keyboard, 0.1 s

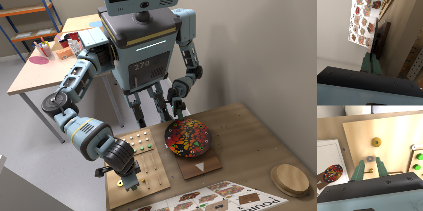R -155 649 255, 0 100 0, -43 0 90, 34. L 68 651 567, 15 -1 -99, -1 100 -1, 6. Base. Camera 685, -5 69 72, 100 8 0

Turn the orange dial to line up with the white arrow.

L> d9 s1 x6
